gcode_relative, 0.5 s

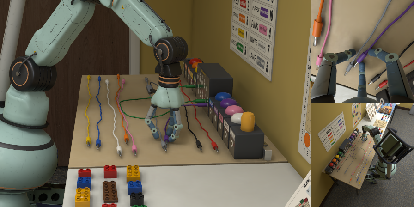R 271 -437 759, -3 2 -100, 95 -32 -4, 37, tips 0 -26 147, 23 13 147, -23 13 147. Base. Camera -372 -1710 1292, 41 86 -29, 90 -43 1

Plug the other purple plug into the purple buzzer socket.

G91 G1 X0.0 Y0.0 Z-6.7 A0.0 B0.0 C0.0 S31.7
M100 (thumb) 0.0 5.0 0.0
M100 (index) -4.0 -2.4 -0.5
M100 (middle) 4.1 -2.6 -0.6
